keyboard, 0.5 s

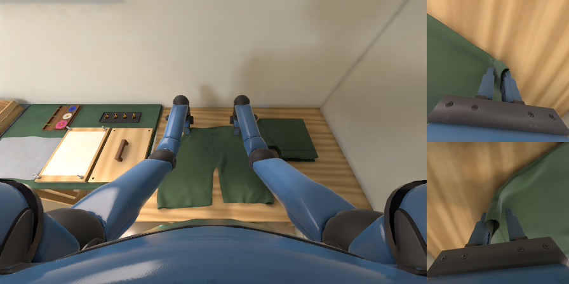R 138 735 556, 0 100 0, 0 0 -100, 33. L -157 735 555, 0 100 0, -1 0 100, 20. Base. Head 0 57. Camera 1582, 0 84 54, 100 0 0

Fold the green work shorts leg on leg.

R> s1 z16 L> s1 z30
